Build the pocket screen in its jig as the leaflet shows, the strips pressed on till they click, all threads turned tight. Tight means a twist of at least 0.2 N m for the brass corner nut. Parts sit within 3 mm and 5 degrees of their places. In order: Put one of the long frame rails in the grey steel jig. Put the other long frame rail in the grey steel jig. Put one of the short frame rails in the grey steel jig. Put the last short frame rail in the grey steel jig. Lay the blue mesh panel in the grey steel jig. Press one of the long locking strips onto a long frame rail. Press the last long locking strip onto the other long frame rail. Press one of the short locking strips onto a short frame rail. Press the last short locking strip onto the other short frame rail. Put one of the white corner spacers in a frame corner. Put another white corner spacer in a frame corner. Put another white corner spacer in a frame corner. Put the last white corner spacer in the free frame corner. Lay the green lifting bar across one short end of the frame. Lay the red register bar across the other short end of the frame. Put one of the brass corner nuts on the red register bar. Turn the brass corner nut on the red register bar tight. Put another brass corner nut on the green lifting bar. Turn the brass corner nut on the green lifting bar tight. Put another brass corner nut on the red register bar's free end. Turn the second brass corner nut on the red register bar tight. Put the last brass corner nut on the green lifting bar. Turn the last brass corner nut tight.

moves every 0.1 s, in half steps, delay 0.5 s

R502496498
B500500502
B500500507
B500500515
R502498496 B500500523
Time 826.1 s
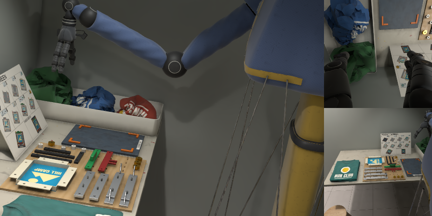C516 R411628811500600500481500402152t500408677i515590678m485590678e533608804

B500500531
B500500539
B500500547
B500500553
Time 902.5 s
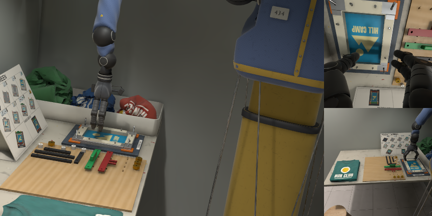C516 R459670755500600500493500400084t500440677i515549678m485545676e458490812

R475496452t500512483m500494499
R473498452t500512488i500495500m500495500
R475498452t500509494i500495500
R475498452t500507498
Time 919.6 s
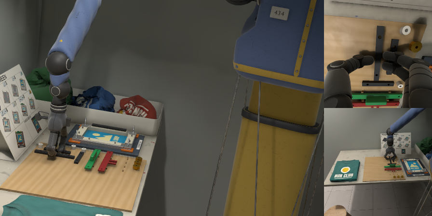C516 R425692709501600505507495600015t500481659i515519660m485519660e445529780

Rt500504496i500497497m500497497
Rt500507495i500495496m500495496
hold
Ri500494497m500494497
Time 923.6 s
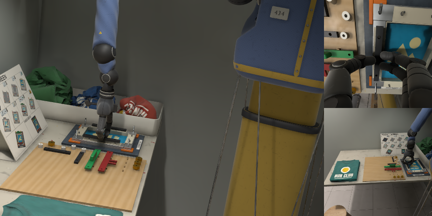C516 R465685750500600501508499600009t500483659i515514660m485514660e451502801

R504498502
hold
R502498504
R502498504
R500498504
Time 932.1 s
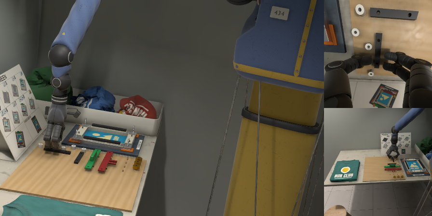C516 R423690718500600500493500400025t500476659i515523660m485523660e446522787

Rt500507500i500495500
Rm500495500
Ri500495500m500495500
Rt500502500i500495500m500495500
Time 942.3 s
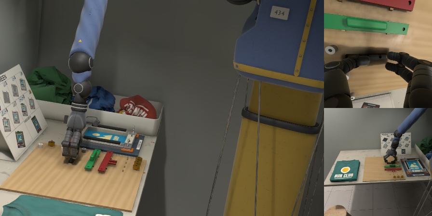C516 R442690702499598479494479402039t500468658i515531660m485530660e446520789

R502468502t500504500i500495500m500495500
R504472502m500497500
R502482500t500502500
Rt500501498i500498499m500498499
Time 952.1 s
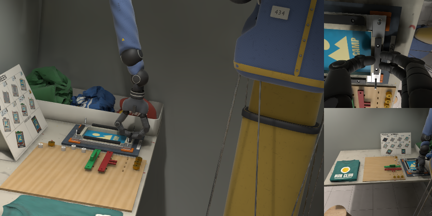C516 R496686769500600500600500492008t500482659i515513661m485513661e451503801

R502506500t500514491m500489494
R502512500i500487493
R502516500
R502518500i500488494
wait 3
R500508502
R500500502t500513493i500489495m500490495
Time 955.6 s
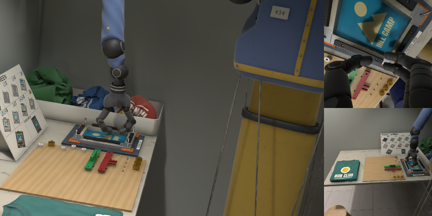C516 R473678749506600503590493542026t500475658i515524660m485524660e451500800

R483532481500486502500
R498520494
R502506500
hold
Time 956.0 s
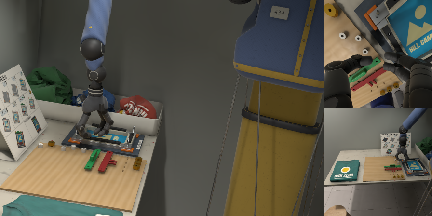C516 R455680731505600505564493576026t500475658i515524660m485524660e448510795

hold
hold
R502514502
R504530502
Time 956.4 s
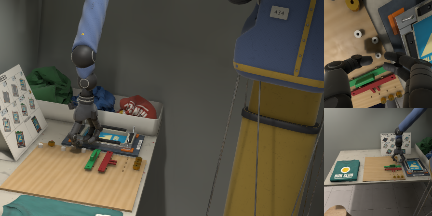C516 R450686727504600506557493582026t500475658i515524660m485524660e447515792

R504536502
R502528502
R502514502
hold
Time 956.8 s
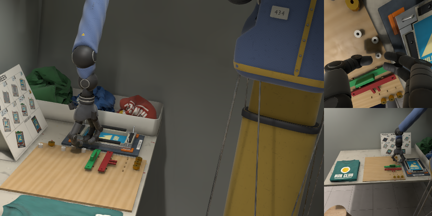C516 R450686727504600506557493582026t500475658i515524660m485524660e447516791

hold
Rt500506500i500496500m500496500
R502498500i500495500m500495500
Rt500506500
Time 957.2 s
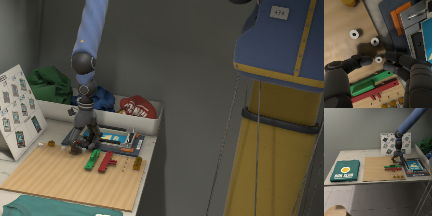C516 R450693727504600506557493582026t500475658i515524660m485524660e447521790

Ri500495500m500495500
Rt500502500i500495500m500495500
Rt500502500i500495500
Rt500503500i500495500m500495500
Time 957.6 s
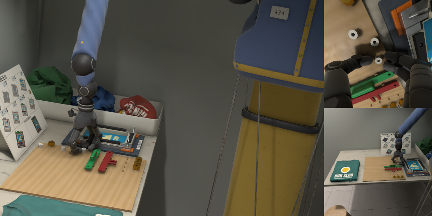C516 R451693727504600506557493582022t500478658i515522660m485522660e447521790

Rt500503500i500495500m500495500
Rt500504500i500495500
Rt500499500i500499500m500500499
Rt500501499i500499499m500500499
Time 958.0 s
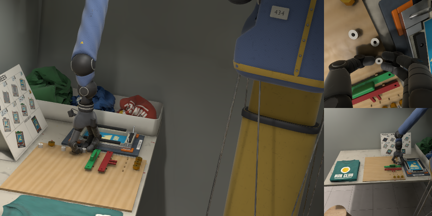C516 R450693727504600506557493582012t500482658i515516660m485516660e447521790

Rt500502498i500499498m500499499
Rt500504498i500498498m500497499
Ri500498499
hold
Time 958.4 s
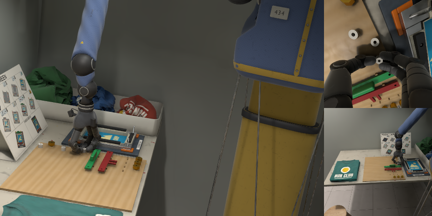C516 R450693727504600506557493582005t500484659i515512661m485513660e447521790

Rt500502499
hold
hold
hold
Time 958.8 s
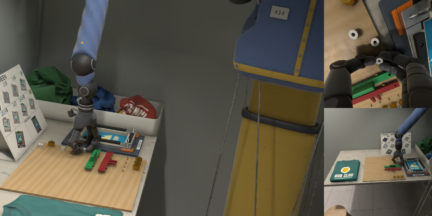C516 R450693727504600506557493582005t500485658i515512659m485513660e447521790

hold
R502496502
hold
hold
hold
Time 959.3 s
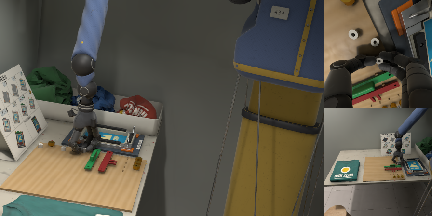C516 R450693727504600506557493582005t500485658i515512660m485512660e447521790

R504474502
R506450504
R515428517500504500500
R528420536500508500500
R546426563500512500500e517422543
R562442584500516500500e521420545
R573460597500520498500e523426541
R575474605500522498500e522434535
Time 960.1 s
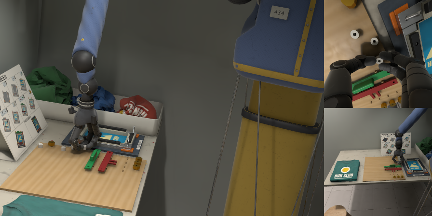C516 R451687728504600506557493582005t500485658i515512660m485512660e448514793

R577488605500522498500
R575492605500522500500
R577496605500522500500
R577498605500522498500
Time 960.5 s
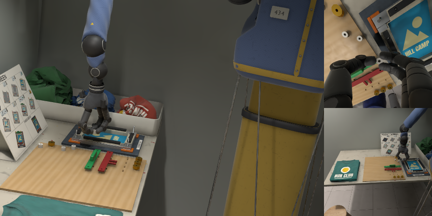C516 R461673742504600505565494576005t500485658i515512660m485512660e452497802

R575498601498522498500
R568502594498520500500e507490508
R557510578500516500500
R544522559500512500500
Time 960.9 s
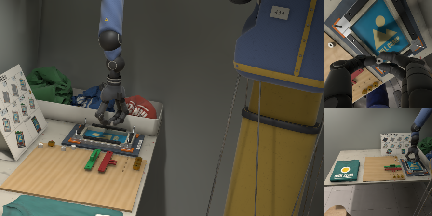C516 R477671763505600505576493565005t500485658i515512660m485512660e455486806

R526530534
R513530515
R506520502
R504506500500502500500
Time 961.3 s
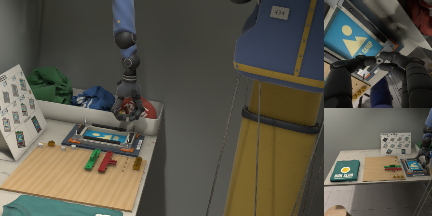C516 R491672783506600504585493553005t500485658i515512660m485512660e456483807

hold
R502496500500500500500
hold
R502500498
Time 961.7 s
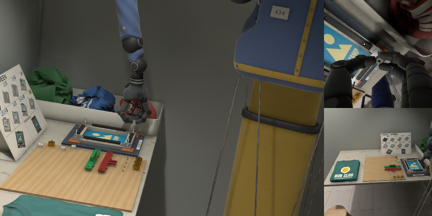C516 R496678790506600503587493549005t500485658i515512660m485512660e454489805

R504502498
R504506498
R504508500
R502510500
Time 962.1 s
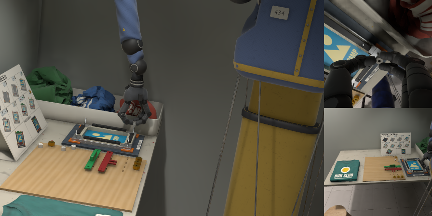C516 R496678790506600503587493549005t500485658i515512660m485512660e454489805

R502510500
R502510500
R504510500
R504508500
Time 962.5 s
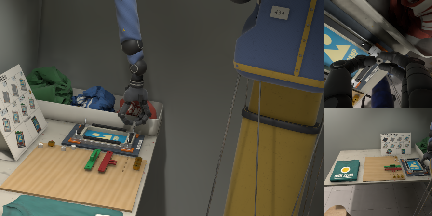C516 R496680789506600503587493549005t500485658i515512660m485512660e454491805

R502508500
R502510500
R502510500
R502510500
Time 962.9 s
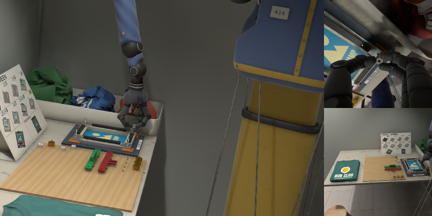C516 R496682790506600503587493549005t500485658i515512660m485512660e453494804

R502510500
R502510500
R502508500
R502510500
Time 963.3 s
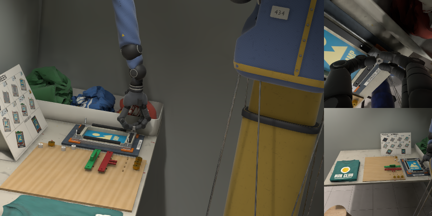C516 R496685789506600503587493549005t500485658i515512660m485512660e453496804

R502510500
R502508500
R502496500
hold
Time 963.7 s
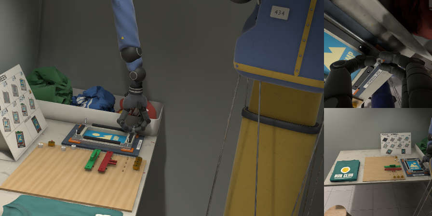C516 R496687789506600503587493549005t500485658i515512660m485512660e452499803

hold
hold
hold
hold
